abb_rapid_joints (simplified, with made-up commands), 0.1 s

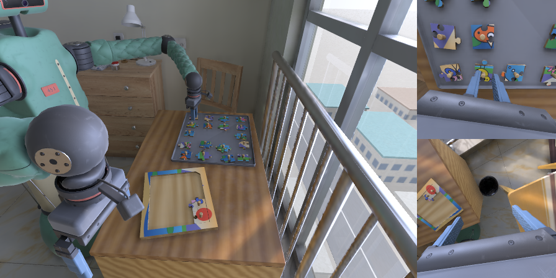R joints 107 63 -95 80 -84 101 -162, 827 -594 325, 0 0 -100, 0 -100 0, 110. L joints 89 60 -98 116 -95 82 -126, 687 304 68, 0 0 -100, -3 -100 0, 26. Torso joints 561. Base. Camera 1053 -779 702, -21 80 -56, 96 26 2
T_ROB_R: MoveAbsJ [106.9,62.8,-94.9,80.2,-84.2,100.9,-162.4], v10, fine, tool0;
T_ROB_R: g_MoveTo 110.0;
T_ROB_L: MoveAbsJ [88.9,60.3,-97.6,115.9,-94.6,82.0,-126.0], v10, fine, tool0;
T_ROB_L: g_MoveTo 26.3;
Set_torso [560.8];
Set_base [0.0,0.0,0.0];

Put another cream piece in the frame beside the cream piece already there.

T_ROB_R: MoveAbsJ [106.8,62.8,-94.9,80.1,-84.3,100.8,-162.4], v50, fine, tool0;
T_ROB_L: MoveAbsJ [88.4,66.7,-98.3,117.3,-95.4,81.1,-129.3], v400, fine, tool0;
Set_torso [562.4];
